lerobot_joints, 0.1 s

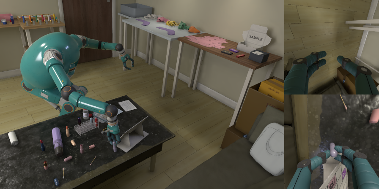R joints 82 67 -26 44 64 -81 -155, 646 -560 483, 9 -6 -99, -81 57 -11, 6, tips 0 -10 144, 12 15 146, -12 12 145. L joints 42 73 3 120 -134 87 74, 560 414 575, 47 19 -86, 67 56 48, 27, tips 0 23 145, 12 -21 146, -12 -21 146. Torso joints 157. Base. Camera 895 -1522 1438, -9 85 -51, 99 14 6
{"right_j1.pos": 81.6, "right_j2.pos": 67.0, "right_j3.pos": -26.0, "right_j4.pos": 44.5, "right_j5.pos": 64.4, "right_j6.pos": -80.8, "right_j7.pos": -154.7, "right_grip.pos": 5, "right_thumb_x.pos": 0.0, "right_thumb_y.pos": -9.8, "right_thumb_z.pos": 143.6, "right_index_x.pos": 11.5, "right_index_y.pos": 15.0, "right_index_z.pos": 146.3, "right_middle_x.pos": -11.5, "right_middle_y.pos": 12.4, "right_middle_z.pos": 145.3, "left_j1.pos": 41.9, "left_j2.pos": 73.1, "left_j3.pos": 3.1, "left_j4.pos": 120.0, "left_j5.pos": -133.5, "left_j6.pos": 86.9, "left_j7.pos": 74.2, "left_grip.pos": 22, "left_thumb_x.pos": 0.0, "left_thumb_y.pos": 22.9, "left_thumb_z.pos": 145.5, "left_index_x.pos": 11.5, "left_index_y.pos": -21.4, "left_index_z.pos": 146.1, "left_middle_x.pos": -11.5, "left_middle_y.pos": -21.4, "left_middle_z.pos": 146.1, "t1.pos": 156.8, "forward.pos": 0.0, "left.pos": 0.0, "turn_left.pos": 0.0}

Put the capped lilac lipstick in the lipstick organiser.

{"right_j1.pos": 81.5, "right_j2.pos": 67.9, "right_j3.pos": -25.6, "right_j4.pos": 45.9, "right_j5.pos": 64.7, "right_j6.pos": -81.8, "right_j7.pos": -154.1, "right_grip.pos": 0, "right_thumb_x.pos": 0.0, "right_thumb_y.pos": 13.9, "right_thumb_z.pos": 130.1, "right_index_x.pos": 11.5, "right_index_y.pos": -6.3, "right_index_z.pos": 136.4, "right_middle_x.pos": -11.5, "right_middle_y.pos": -6.6, "right_middle_z.pos": 136.3, "left_j1.pos": 41.9, "left_j2.pos": 73.1, "left_j3.pos": 3.1, "left_j4.pos": 120.0, "left_j5.pos": -133.6, "left_j6.pos": 86.8, "left_j7.pos": 74.2, "left_grip.pos": 22, "left_thumb_x.pos": 0.0, "left_thumb_y.pos": 23.6, "left_thumb_z.pos": 144.9, "left_index_x.pos": 11.5, "left_index_y.pos": -21.7, "left_index_z.pos": 146.2, "left_middle_x.pos": -11.5, "left_middle_y.pos": -21.7, "left_middle_z.pos": 146.2, "t1.pos": 156.9, "forward.pos": 0.0, "left.pos": 0.1, "turn_left.pos": 0.0}
